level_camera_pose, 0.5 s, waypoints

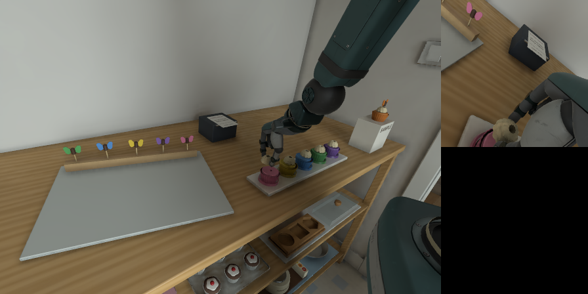R 156 304 529, -1 100 0, -32 0 95, 17, tips 16 25 124, 15 69 125, 7 45 65. Base. Camera 1213, 3 47 88, 100 -7 0
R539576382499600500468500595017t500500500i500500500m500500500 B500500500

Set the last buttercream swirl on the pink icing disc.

R543578383500600500471500596001t501506499i501494499
